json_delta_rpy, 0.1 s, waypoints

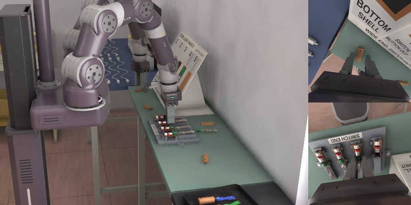R 391 35 40, 6 0 -100, 0 100 0, 17. L 346 488 33, 0 0 -100, 43 -90 0, 34. Base. Camera 34 -1517 722, 17 92 -36, 98 -18 0

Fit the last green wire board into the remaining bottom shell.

{"right": {"position": {"x": -0.1, "y": -1.9, "z": 5.8}}, "left": {"position": {"x": -0.6, "y": 0.0, "z": -0.4}, "rotation": {"roll": 0.2, "pitch": -0.1, "yaw": 0.1}}, "base": {"forward": 0.7, "left": -0.6, "turn_left": 0.0}}
